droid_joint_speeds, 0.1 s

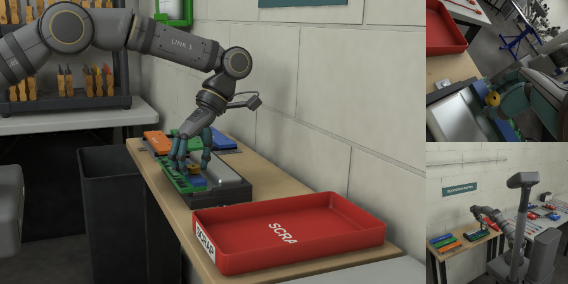R joints -3 53 -11 56 -5 106 158, 494 -66 62, 0 0 -100, -96 -28 0, 33, tips 13 16 104, 20 62 105, 6 62 105. Torso joints 526. Base. Camera 245 -834 342, 34 90 -27, 94 -35 0

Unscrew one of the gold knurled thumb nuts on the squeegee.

[0.00, 0.00, 0.00, 0.00, 0.00, 0.00, 0.00, 0.64, -0.001, 0.046, 0.000, 0.008, -0.030, 0.000, 0.000, -0.046, 0.000, 0.000, 0.000, 0.000, 0.00]
